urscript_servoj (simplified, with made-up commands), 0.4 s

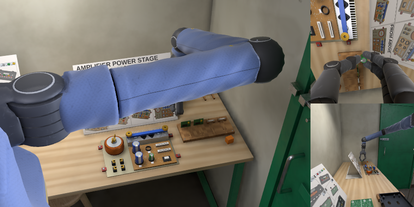R joints 84 87 -105 102 -64 -7 113, 551 -730 103, 9 -2 -100, 98 -17 9, 4, tips 0 -14 175, 15 10 177, -15 14 177. Torso joints 833. Base. Camera -591 -313 1180, 73 -21 -65, -27 -96 -1
servoj([1.4579, 1.5269, -1.8351, 1.7748, -1.1213, -0.1268, 1.9638])
rq_move(249)
set_thumb([0.000, -0.014, 0.175])
set_index([0.015, 0.010, 0.177])
set_middle([-0.015, 0.014, 0.177])
set_torso([0.833])
set_base([0.000, 0.000, 0.0000])

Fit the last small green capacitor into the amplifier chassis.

servoj([1.3980, 1.5767, -1.8174, 2.0480, -1.1266, -0.2463, 2.2375])
rq_move(255)
set_thumb([0.000, -0.006, 0.172])
set_index([0.015, 0.005, 0.175])
set_middle([-0.015, 0.007, 0.175])
set_base([0.000, 0.000, -0.0001])
